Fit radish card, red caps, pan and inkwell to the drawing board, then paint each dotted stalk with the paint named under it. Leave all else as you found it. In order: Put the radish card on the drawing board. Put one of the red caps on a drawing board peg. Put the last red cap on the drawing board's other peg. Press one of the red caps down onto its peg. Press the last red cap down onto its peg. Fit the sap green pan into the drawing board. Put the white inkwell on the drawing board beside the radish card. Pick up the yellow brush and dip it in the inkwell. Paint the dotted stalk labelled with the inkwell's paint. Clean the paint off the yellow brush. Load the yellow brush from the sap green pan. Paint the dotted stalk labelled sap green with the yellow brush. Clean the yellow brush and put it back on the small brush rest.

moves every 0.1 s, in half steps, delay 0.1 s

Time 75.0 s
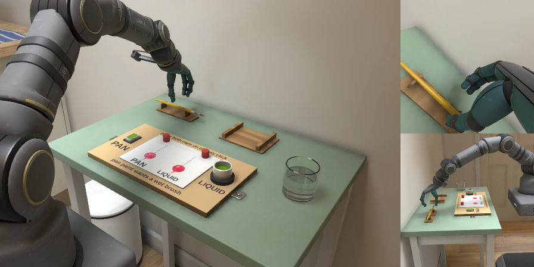C529 R492599483500600500561500579043t513511605i520567605m506568606e454529389

hold
R503500499t500501500m499499499
R503506499t500506500i500495500m499494499
R503514499t500511500
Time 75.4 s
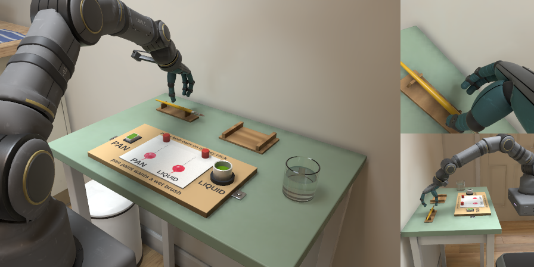C529 R492599483500600500561500579043t513511605i520567605m506567605e454529389

R503522499t500505500i500495500m500495500
R504528497502502501500t500504500i500495500m500496500
R502530496t500503500i500495500m500496500
R501530498t500501500i500499500m500499500
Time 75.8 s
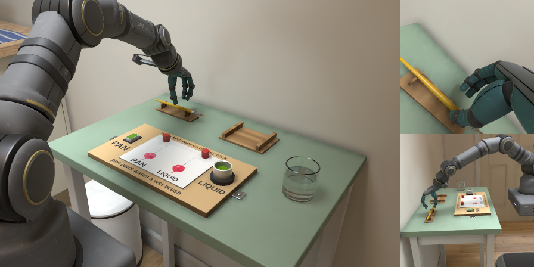C529 R492602483500600500561500579029t513518605i520560605m505561605e454530390

R501528498t500508498i500497499m500497499
R502524501t500501500i500499500m501500500
R503516499t501508498i500496499m500496499
Rt500498501i500500501m500499501
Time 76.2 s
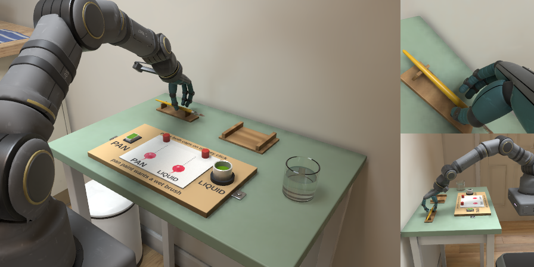C529 R492607483500600500562500579022t513523604i520558605m506558605e454532391

Rt500504499i500499500m500498500
Rt501510498i499496499m500496499
Rt500498500i500501500m500500501
Ri500501501m500501501
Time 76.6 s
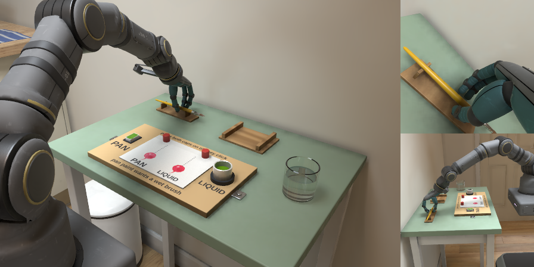C529 R493608483500600500562500579012t514529603i519554604m505555604e454532391

Ri501503501
R500498500m500501500
hold
R498498499
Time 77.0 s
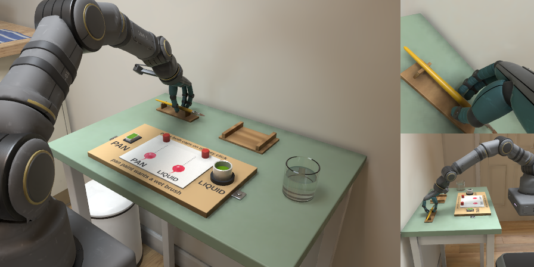C529 R493608483500600501561500579022t513522604i520557605m505557605e454532391

hold
hold
hold
Rt500505501i498495500m498494500
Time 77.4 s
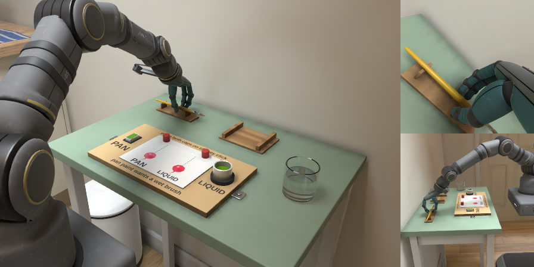C529 R492608483500600500561500579022t513522604i520557605m505557605e454532391

Rt500507501
Rt500508500m498494500
Rt501511499i499494500
Ri499494499
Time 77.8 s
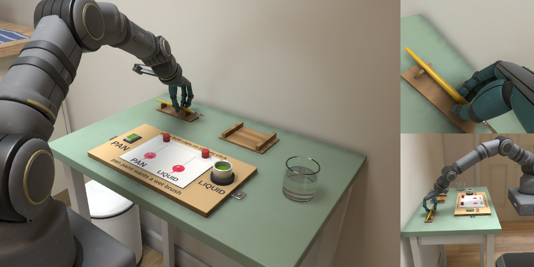C529 R492608483500600500561500579011t513529605i518553605m503551605e454532391

Rt501507499i500493499
Rt501510497i499491497m501498499
Rt501513496m501497499
Rt501515495
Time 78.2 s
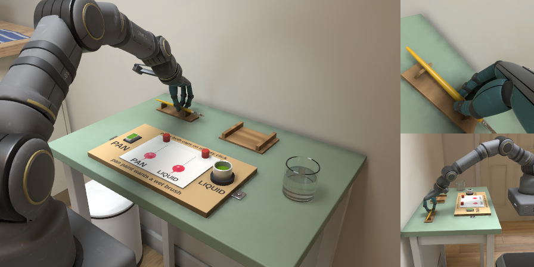C529 R492608483500600500561500579005t513532605i518549606m503551606e454532391

Rt501516494m500496498
Rt501516494m500495498
Rm500494497
hold
